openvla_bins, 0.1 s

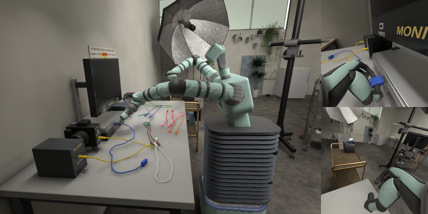R 137 -167 1603, -22 72 66, 88 -15 45, 16, tips 14 20 91, 14 59 91, 6 37 62. L -253 103 1012, -61 74 28, 6 -32 95, 8, tips 13 -25 91, 15 -53 93, 5 -38 53. Base. Camera 423, -2 -96 -27

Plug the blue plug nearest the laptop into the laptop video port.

128 128 128 128 128 128 51 128 128 128 128 128 128 128 128 128 127 128 128 130 124 126 0 128 128 128 128 128 128 128 128 128 128 128 128
